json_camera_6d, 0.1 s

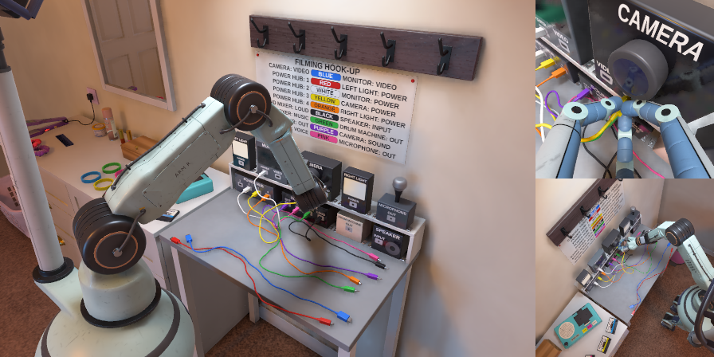R 139 43 1325, 11 -1 99, 93 36 -10, 3, tips 0 -12 146, 2 2 141, -12 7 146. Base. Camera 863, -4 -86 -51
{"arm": {"position": [0.139, 0.043, 1.325], "rotation": [0.357, -0.933, -0.049, 0.928, 0.360, -0.101], "gripper": 0.003, "thumb": [0.000, -0.012, 0.146], "index": [0.002, 0.002, 0.141], "middle": [-0.012, 0.007, 0.146]}, "base": [0.000, 0.000, 0.000]}

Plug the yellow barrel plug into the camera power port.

{"arm": {"position": [0.140, 0.040, 1.328], "rotation": [0.356, -0.933, -0.051, 0.928, 0.359, -0.102], "gripper": 0.000, "thumb": [0.000, 0.004, 0.137], "index": [-0.007, -0.004, 0.134], "middle": [0.006, -0.006, 0.134]}, "base": [0.000, 0.000, 0.000]}
